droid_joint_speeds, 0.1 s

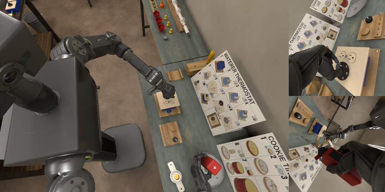R joints 52 73 -80 97 -7 46 -14, 494 -229 292, 79 56 -26, -58 82 0, 35, tips 20 11 104, 17 61 106, 2 58 106, -10 56 102, -24 83 88. L joints 29 48 -64 108 25 -48 26, 458 151 111, 7 10 -99, -81 59 1, 0, tips 15 -28 90, 16 -45 92, 6 -37 57, -8 -35 51, -17 -32 47. Torso joints 940. Base. Camera 286 -184 953, 3 40 -92, 98 -20 -6

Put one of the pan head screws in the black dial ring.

[0.00, 0.00, 0.00, 0.00, 0.00, 0.00, 0.00, 0.75, 0.000, 0.000, 0.000, 0.000, 0.000, 0.000, 0.000, 0.000, 0.000, 0.000, 0.000, 0.000, 0.000, 0.000, 0.000, -0.03, -0.01, 0.00, -0.02, -0.03, 0.03, 0.01, 1.00, 0.000, 0.000, 0.000, 0.000, 0.000, 0.000, 0.000, 0.000, 0.000, 0.000, 0.000, 0.000, 0.000, 0.000, 0.000, 0.000, 0.000, 0.000, 0.00]
